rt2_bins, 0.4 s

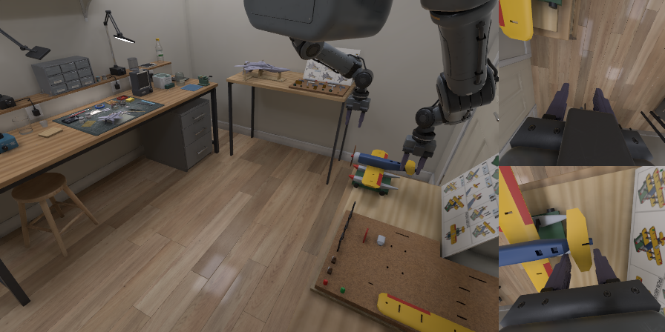R 502 -77 959, -1 0 -100, 54 -84 0, 43. L 564 274 991, 0 0 -100, -53 85 0, 48. Base. Camera -459 -547 1534, 41 73 -55, 87 -49 1

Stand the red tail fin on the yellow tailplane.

0 106 121 147 128 128 127 138 128 128 128 128 128 128 126 128 128 128
